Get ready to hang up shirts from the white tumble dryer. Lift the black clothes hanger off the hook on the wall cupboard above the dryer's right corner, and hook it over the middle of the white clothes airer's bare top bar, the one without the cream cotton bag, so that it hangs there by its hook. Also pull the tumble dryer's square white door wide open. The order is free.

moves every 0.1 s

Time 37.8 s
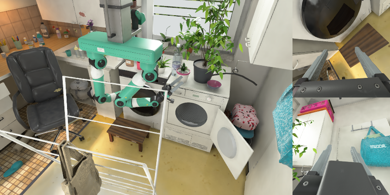C537 R553646487566425494492501400056e452693496 L454779603507580560549550428080e406712529

R500475500e500475500 L500476500e500475500
R500475500e500475500 L500475500e500475500
R500476500e500475500 L500477500e500475500
R500480500e500475500 L500479500e501475501
R500484500e500477500 L500484500e502478501
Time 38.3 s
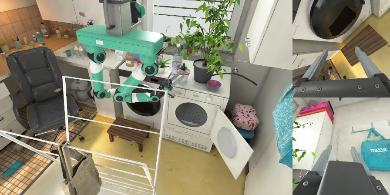C537 R553635487566425494492501400056e452682496 L454769603507580560549550428080e406700529

R500489500e500484500 L500489500e501484501
L500494500
hold
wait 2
R500499500
R500498500 L500498500
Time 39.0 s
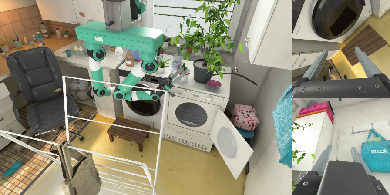C537 R553632487566425494492501400056e452678496 L454766603507580560549550428080e406696529

R500494500e500495500 L500495500e500495500
R500490500e500490500 L500490500e500490500
R500485500e500484500 L500485500e500484500
R500481500e500480500 L500480500e500480500
R500476500e500476500 L500476500e500477500
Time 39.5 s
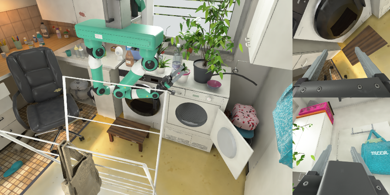C537 R553628487566425494492501400056e452673496 L454761603507580560549550428080e406692529

R500472500e500474500 L500472500e499475499
R500469500e500474500 L500470500e499474499
R500470500e500474500 L500470500e499474499
R500471500e500474500 L500471500e499474499
R500474500e500474500 L500473500e500474500
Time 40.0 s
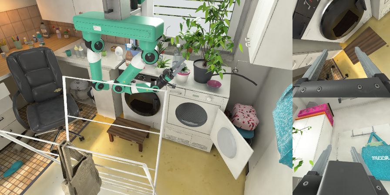C537 R553615487566425494492501400056e452662496 L454748603507580560549550428080e406680529

R500474500e500474500 L500474500e500474500
R500474500e500474500 L500474500e500474500
R500475500e500474500 L500475500e500474500
R500474500e500474500 L500474500e500474500
R500474500e500474500 L500474500e500474500
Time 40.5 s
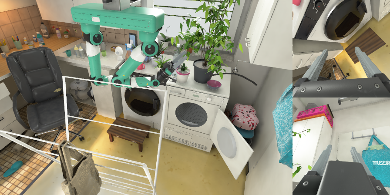C537 R553603487566425494492501400056e452650496 L454737603507580560549550428080e406669529

R500474500e500474500 L500474500e500474500
R500474500e500474500 L500474500e500474500
R500475500e500474500 L500475500e500474500
R500474500e500474500 L500474500e500474500
R500475500e500474500 L500475500e500474500
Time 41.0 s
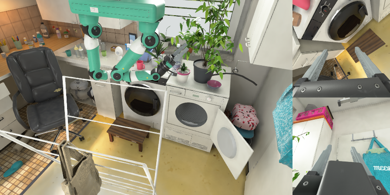C537 R553592487566425494492501400056e452638496 L454725603507580560549550428080e406657529

R500474500e500474500 L500474500e500474500
R500473500e500474500 L500474500e500474500
R500473500e500474500 L500473500e500474500
R500473500e500474500 L500473500e500474500
R500474500e500474500 L500474500e500474500
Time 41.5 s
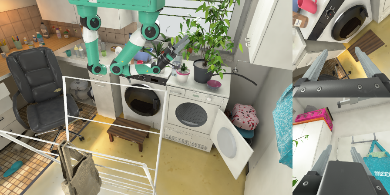C537 R553580487566425494492501400056e452627496 L454713603507580560549550428080e406646529

R500475500e500474500 L500475500e500474500
R500475500e500474500 L500475500e500474500
R500475500e500474500 L500474500e500474500
R500474500e500474500 L500474500e500474500
R500474500e500474500 L500475500e500474500
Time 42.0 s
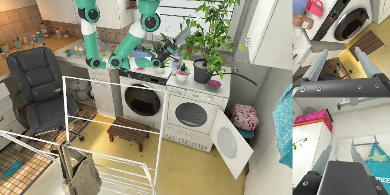C537 R553568487566425494492501400056e452615496 L454702603507580560549550428080e406634529

R500474500e500474500 L500475500e500474500
R500476500e500474500 L500475501e500474500
R500479500e500474500 L500478500e501474501
R500483500e500477500 L500483500e501477501
R500488500e500484500 L500488500e501484501
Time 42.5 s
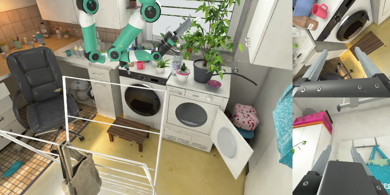C537 R553558487566425494492501400056e452604496 L454692603507580560549550428080e406623529

R500493500e500492500 L500493500e500492500
hold
hold
hold
B500499499
B501495490
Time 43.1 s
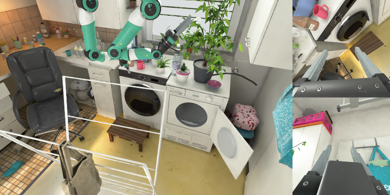C537 R553557487566425494491501400056e452602496 L454690603507580560549550428080e406621529

B503488475
B504480458
B505472443
B506467433
B506464427
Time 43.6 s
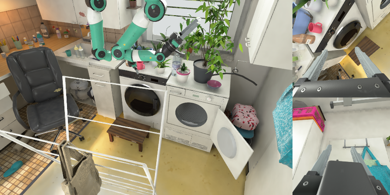C537 R559557470565425484477500403056e460602494 L479690600516580558537550421080e420621534

B506464427
B506466431
B505470439
B504476451
B503484467
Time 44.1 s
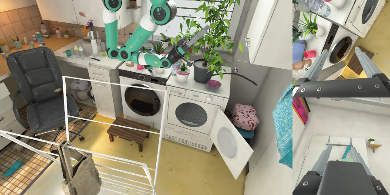C537 R562557443559425470455500411056e471602488 L514690587529580553518550415080e441621536

B502493484
B503495489
B507491480
B512483462
B516476445
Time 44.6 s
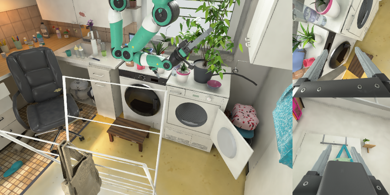C537 R562557435557425465448501415056e476602487 L526690583533580550511550414080e450621538

B519471433
B521467427
B521467427
B520469432
B518474441
